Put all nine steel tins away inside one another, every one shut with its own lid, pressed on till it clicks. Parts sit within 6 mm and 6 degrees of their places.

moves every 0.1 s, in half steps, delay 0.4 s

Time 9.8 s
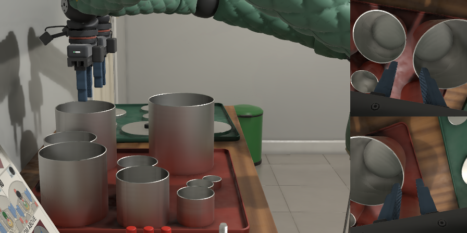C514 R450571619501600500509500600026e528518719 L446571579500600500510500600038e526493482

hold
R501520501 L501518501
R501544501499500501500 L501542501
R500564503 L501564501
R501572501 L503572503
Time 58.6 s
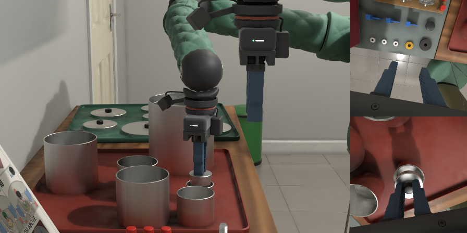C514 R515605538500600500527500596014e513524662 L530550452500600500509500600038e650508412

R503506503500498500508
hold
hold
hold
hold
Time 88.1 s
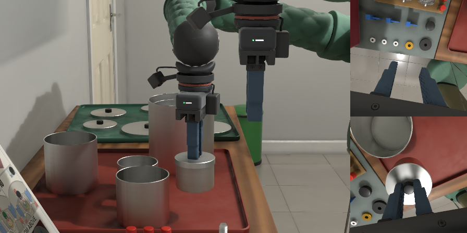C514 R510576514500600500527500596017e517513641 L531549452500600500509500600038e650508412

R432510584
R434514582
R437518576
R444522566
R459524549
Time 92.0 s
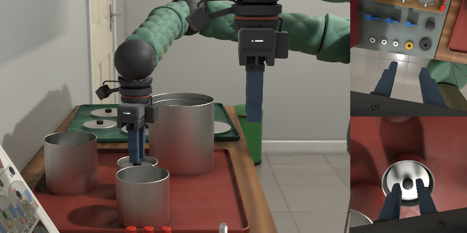C514 R481591549500600500526500597025e514523671 L530550452500600500509500600038e650508412

R501428583
R501450598
R504468606e522490582
R505486610
R504498612
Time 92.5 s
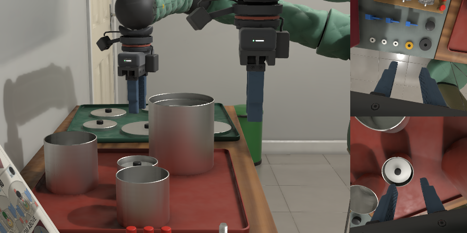C514 R481568561500600500526501597039e518511685 L530550452500600500509500600038e650508412

R502512613
R501520609e528518582
R504524609
R505524610
R504526612
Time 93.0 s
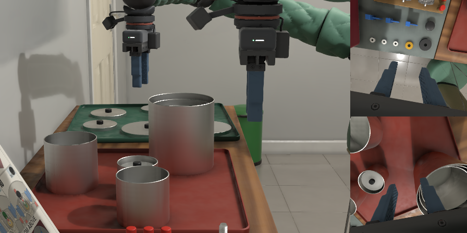C514 R481564592500600499526501597039e526511711 L530550452500600500509500600038e650508412

R502526607
R502526607e541524570
R502526607e545520568
R502522607e548524568
R504524609e549528567
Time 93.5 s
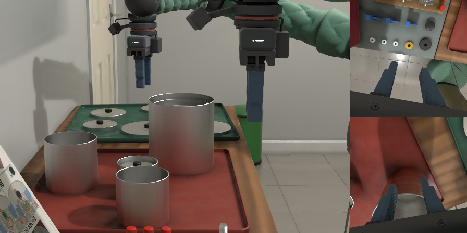C514 R482571618500600499526501597039e537518735 L530550452500600500509500600038e650508412

R502526610e552526564
R501526609
R504526609
R504526609
R502526610e556526551
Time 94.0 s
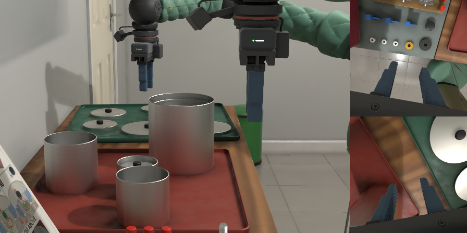C514 R482578647500600499526501597039e552523755 L530550452500600500509500600038e650508412

R502524607e556516546
R504524609
R502526607501500501500
R502526607
R502526607e552518533
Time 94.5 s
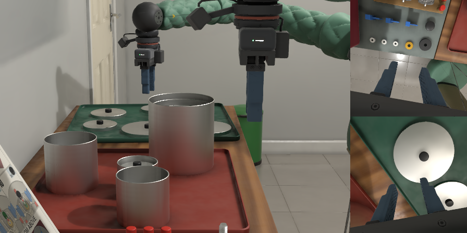C514 R482586679500600499526501597039e569530771 L530550452500600500509500600038e650508412

R501526609
R502524610
R504526609
R502526610e544516521
R502526610e541512519
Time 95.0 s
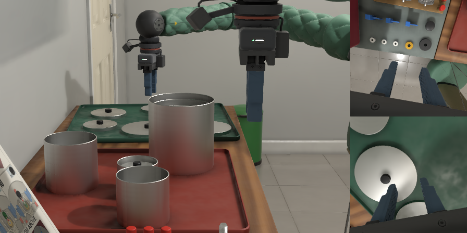C514 R482593704500600500526500597039e585535781 L530550452500600500509500600038e650508412

R502524607e534510514
R504528603
R502528591
R502530565
R501528541
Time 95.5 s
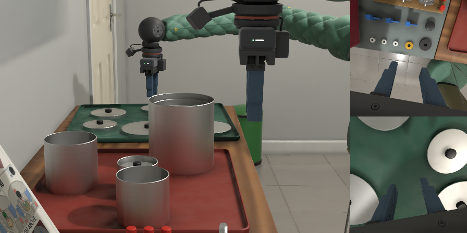C514 R483601733500600500526500597039e598540787 L530550452500600500509500600038e650508412

R501516518
hold
hold
hold
hold
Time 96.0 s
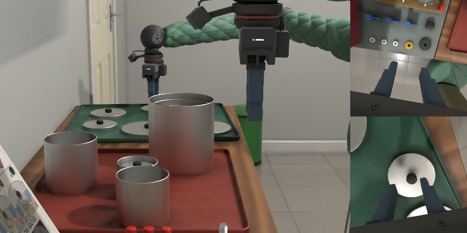C514 R483609751500600500526500597039e603543789 L530550452500600500509500600038e650508412

hold
R501498499
hold
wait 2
R501514501
R501528501
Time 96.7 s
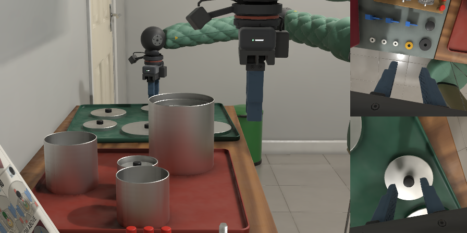C514 R483609751500600500526500597039e603543789 L530550452500600500509500600038e650508412

R501528501
R501518499
R501508499
hold
hold
R501498501500500500461
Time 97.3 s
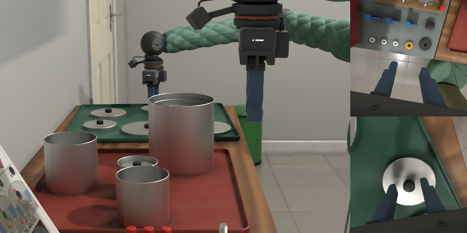C514 R483614751500600500526500597039e603545789 L530550452500600500509500600038e650508412

hold
R503498500
hold
hold
hold
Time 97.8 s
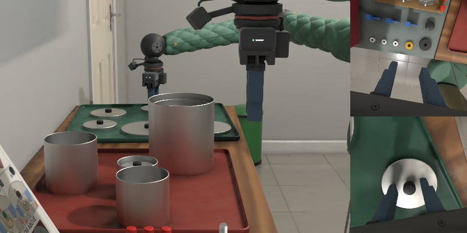C514 R483615751500600500526500597019e603545789 L530550452500600500509500600038e650508412

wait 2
R501472496
R501446487
R502422467e486476494
R502416448e476470490
R500418426e466470486
R502434414
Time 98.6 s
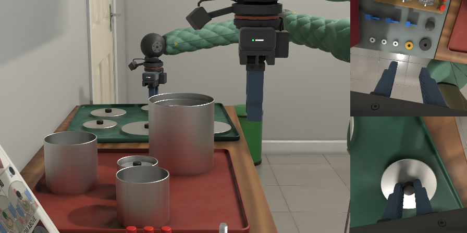C514 R483611751500600500526500596019e603544789 L530550452500600500509500600038e650508412

R501442407
R501450401
R501458398e446478474
R502462397e442474470
R502464394e439478467
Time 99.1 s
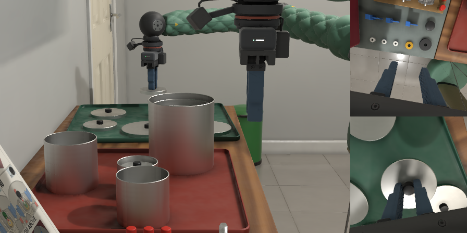C514 R483591730500600500526500596019e596537786 L530550452500600500509500600038e650508412

R501470395e437482464
R502474391e437478461
R501476395
R502476394
R502476391
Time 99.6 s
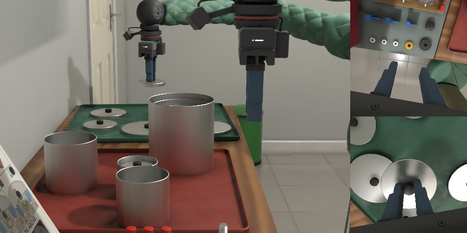C514 R482582705500600500526500596019e582531779 L530550452500600500509500600038e650508412

R501478393e431480447
R501478393e431476442
R502478394e434476439
R502478394e433480435
R501476395e434478430
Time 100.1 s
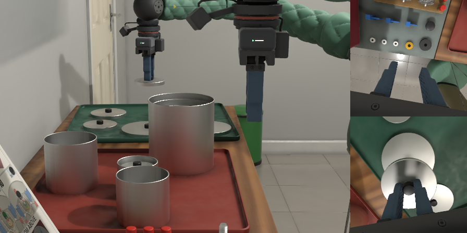C514 R482576676500600500526500596019e566525767 L530550452500600500509500600038e650508412

R501478393
R501480393
R502478391
R502478391e440480413
R502478394e445478413
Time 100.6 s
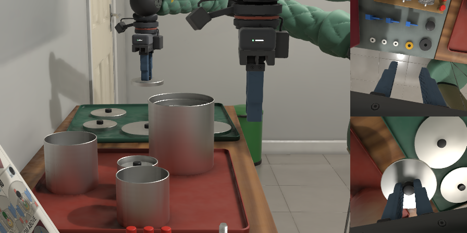C514 R482571644500600500526500596019e549518751 L530550452500600500509500600038e650508412

R503476393e447480409
R502478394e450484406
R501480393e453488404
R501484390e454490399
R502488394e457494396
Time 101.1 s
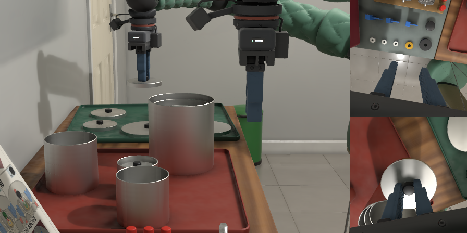C514 R481565615500600500526500596019e535512729 L530550452500600500509500600038e650508412

R502492394e462496399
R502500394e464502395
R502506391e467506392
R502518394e470514392
R502530400e472522395
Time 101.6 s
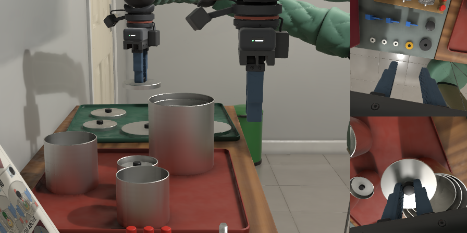C514 R481562588500600501526499596019e524509704 L530550451500600500509500600038e650508412

R502550408e475530404
R502564422
R502578445
R502584462
R503572480
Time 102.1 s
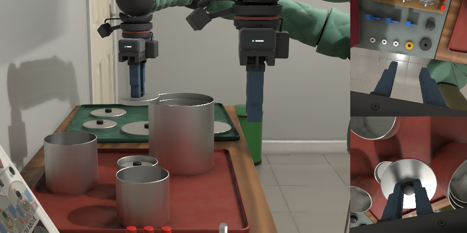C514 R481570557500600501526499597019e517511678 L530550451500600500509500600038e650508412

R501554493
R503528500
hold
hold
hold
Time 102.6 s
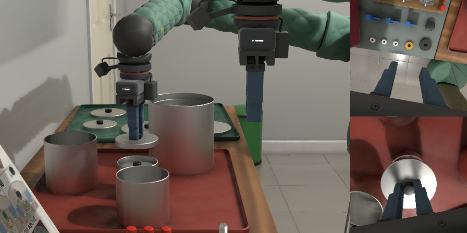C514 R481588548500600500526500596019e514521670 L530550452500600500509500600038e650508412

hold
hold
R503496503
hold
R501496504
hold
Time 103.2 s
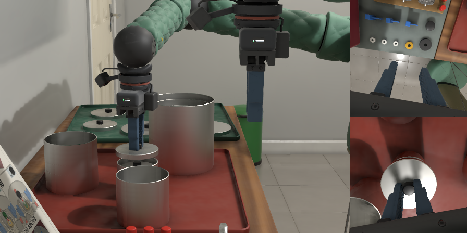C514 R481591547500600500526500597019e514522669 L530550452500600500509500600038e650508412

hold
hold
R504508504493500501500
R506518506489502503500
R503518506
R503514503497500500500
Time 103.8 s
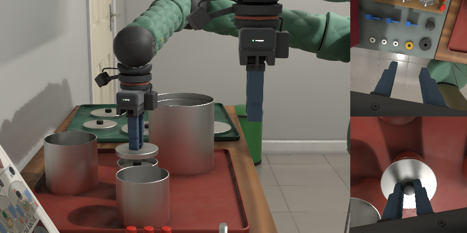C514 R481591548500600500526500597019e514522670 L530550452500600500509500600038e650508412

R501508499
R501502496
R501496496
R501498496
R501500499
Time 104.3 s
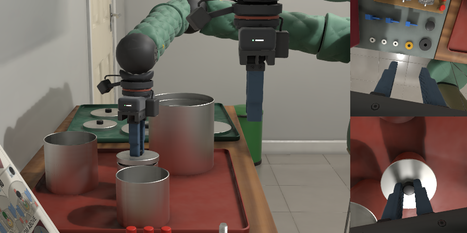C514 R481595548499600495527505596019e513526673 L530550452500600500509500600038e650508412

R501502499501500501500
R501502499504500499500
R501504499507500499500
R501508501506500500500
R501512501503500500500
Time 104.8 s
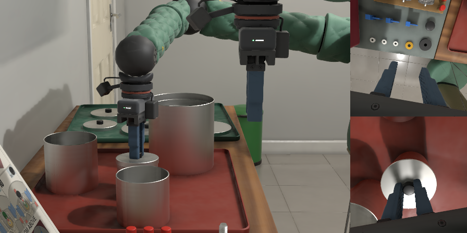C514 R481596547499600496527504596019e513526672 L530550452500600500509500600038e650508412

R503518503
R503526503e497516489
R501528501
hold
hold
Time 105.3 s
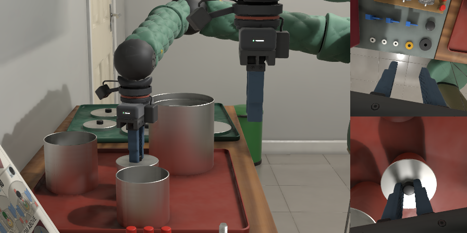C514 R481598547500600500527500596019e513526669 L531550452500600500509500600038e650508412

R503490503
R503454503
R503414503
R506390500
R507388493
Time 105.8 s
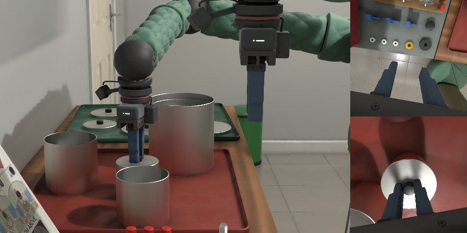C514 R481597547500600500527500596019e513526669 L530550452500600500509500600038e649508412

R507398479
R507418453e507464439
R510440428
R516462411
R516480405
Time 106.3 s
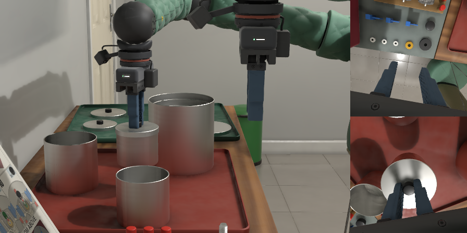C514 R481573545500600500527500596019e516514667 L531549452500600500509500600038e650508412

R515496410
R515506421
R512518449
R507522470
R503514492
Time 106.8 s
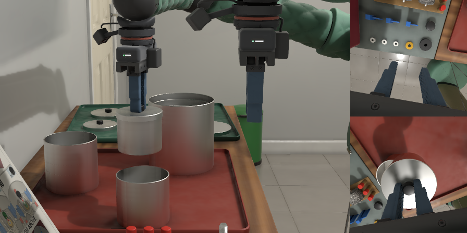C514 R484565522500600500527500596019e517510645 L530550451500600500509500600038e650508412

hold
R503496503
hold
hold
hold
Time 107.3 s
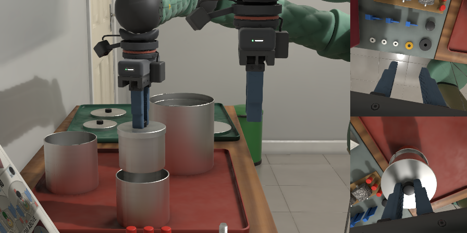C514 R485570514500600500527500596019e518513637 L530550452500600500509500600038e650508412

R503508503
R503520503
R503536503
R501548501
R501562501e494536483
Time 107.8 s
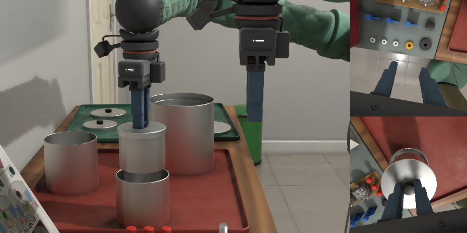C514 R485570514500600500527500596019e518513637 L530550452500600500509500600038e650508412

R503570503
R503568503
R503556503
R503540503
R501524501500500500510
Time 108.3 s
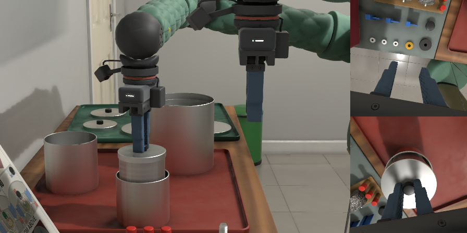C514 R485586514500600500527500596019e516520637 L530550452500600500509500600038e650508412

R501510501500500500508
hold
R503498503
hold
hold
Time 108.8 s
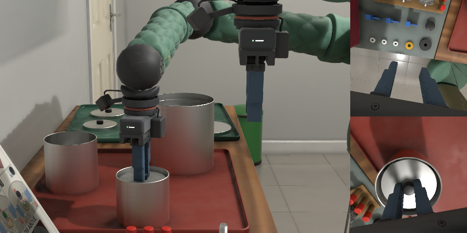C514 R485596514500600500527500596021e515526637 L530550452500600500509500600038e650508412

R501474501
R501450504
R500440514
R496446530500500500514
R487466558
R483490582
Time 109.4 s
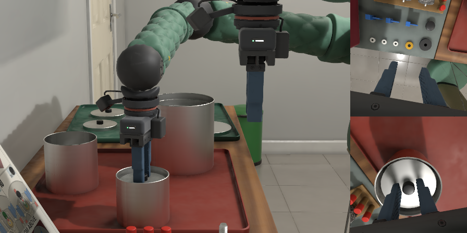C514 R485592514500600500527500596027e515524637 L530550452500600500509500600038e650508412

R478504600
R477508605e494506582
R477508607e497506582
R478506606e499508582
R477506605e502512579
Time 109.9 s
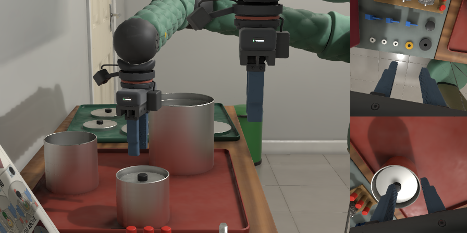C514 R482585528500600500527500596041e514520653 L530550452500600500509500600038e650508412

R474506607e505512582
R477508605e507514575
R477508605e509514575
R478508603e512516575
R475506606e515514575
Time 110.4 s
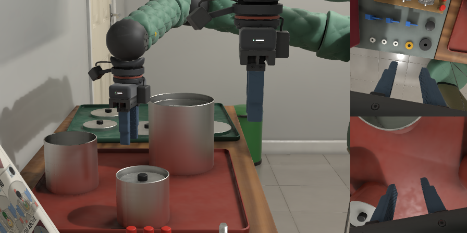C514 R475588558500600500527500596041e515520679 L530550452500600500509500600038e650508412

R478506606e518512572
R477506605e519512568
R478506603
R475506606
R477506605
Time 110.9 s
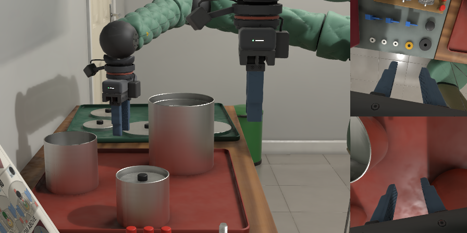C514 R468591587500600500527500596041e520522702 L530550452500600500509500600038e650508412

R475506606
R478508603e525512554
R477508605e528510554
R477506605e527512550
R475506606e528518551
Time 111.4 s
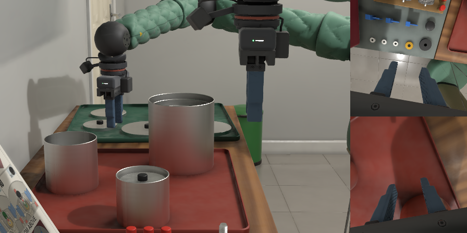C514 R461594614500600500527500596041e527526722 L530550452500600500509500600038e650508412

R475508606e528518548
R477508605e527514541
R477508605e527512538
R477506605
R477506605
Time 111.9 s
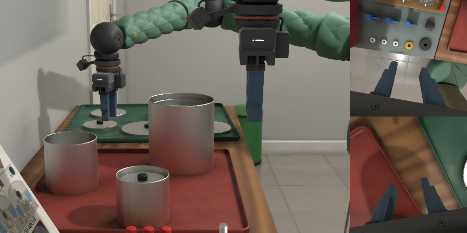C514 R455596639500600500527500596041e537528738 L530550452500600500509500600038e650508412

R477510607
R477512605
R478516603e518518524
R478522595e515514518
R481526583
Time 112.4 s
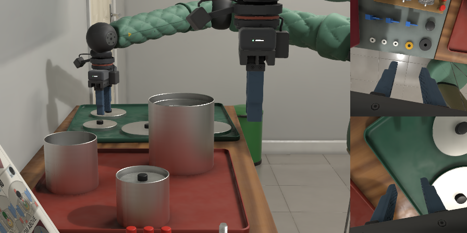C514 R448599667500600500527500596041e546531750 L530550452500600500509500600038e650508412

R488532559
R493530535
R498518516
hold
hold
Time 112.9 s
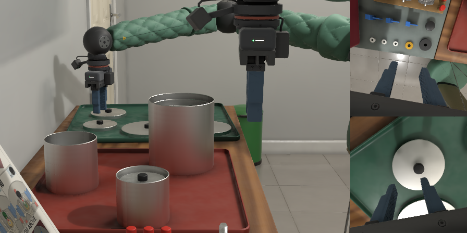C514 R443605692500600500527500596041e551536756 L530550452500600500509500600038e650508412

hold
R501514501
R501530501
R501530501
R501518501
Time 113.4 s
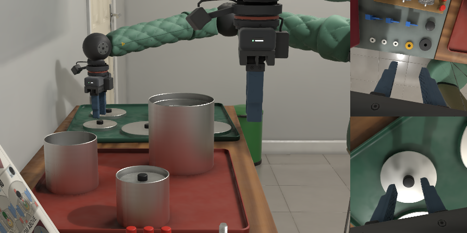C514 R442609694500600500527500596041e551537757 L530550452500600500509500600038e650508412

R503506500
hold
hold
R501496501500500500460
hold
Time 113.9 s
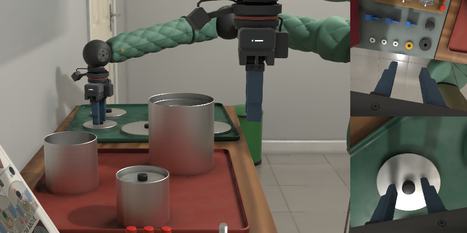C514 R442615695500600500527500596041e551540757 L530550452500600500509500600038e650508412

R501498501
hold
hold
hold
hold
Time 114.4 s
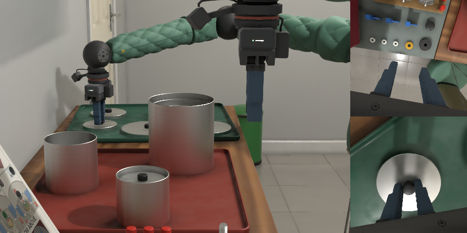C514 R442615694500600500527500596020e551540757 L530550452500600500509500600038e650508412

R506478492
R509456475
R514442446499498501500e483474480
R522446422e479470473
R526454410500500500500e473476467
R527460403
R526464398
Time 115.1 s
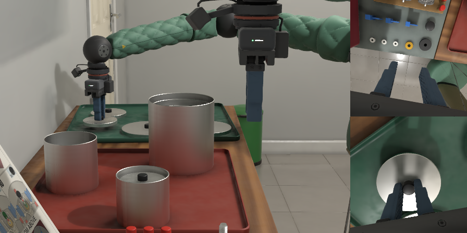C514 R443608688500600500526500596020e550536755 L530550452500600500509500600038e650508412

R526470398
R528472397
R527474400e462484447
R529474398
R529476396
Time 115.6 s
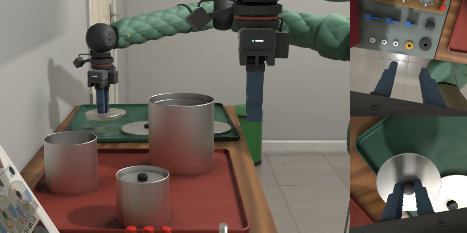C514 R450597660500600500526500596020e543530747 L530550452500600500509500600038e650508412

R528478397
R528480397e459490433
R526478398e461484429
R529478396
R529480396
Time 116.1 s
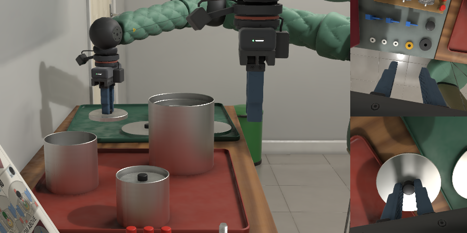C514 R457592632500600500526500596020e534526734 L530550452500600500509500600038e650508412

R529480396
R529478396
R528480397e468488414
R526480398e471486411
R529478396
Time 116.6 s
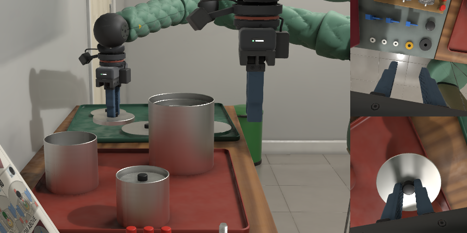C514 R463587606500600500526500596020e526522716 L530550452500600500509500600038e650508412

R529478396
R528478397
R527480400
R527482400e484494401
R529482396e486494395
